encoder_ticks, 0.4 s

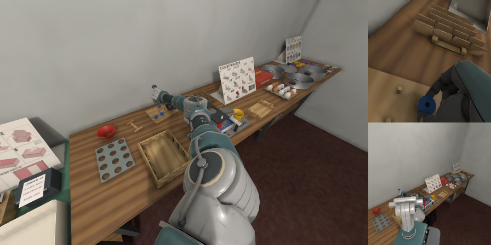R joints 53 61 -59 44 -142 77 -61, 490 -708 35, 20 -15 -97, -57 -82 0, 11, tips 15 28 124, 15 66 125, 6 44 64, -10 41 57, -21 40 52. Torso joints 742. Base. Head -65 45. Camera 88 -81 626, 30 -64 -71, -91 -42 0
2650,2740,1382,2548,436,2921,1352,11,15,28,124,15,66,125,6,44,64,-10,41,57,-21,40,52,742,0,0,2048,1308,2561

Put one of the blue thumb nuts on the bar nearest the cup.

2727,2814,1394,2664,441,3040,1314,0,16,43,120,17,53,121,6,45,63,-11,42,57,-21,41,52,742,0,0,2048,1308,2561
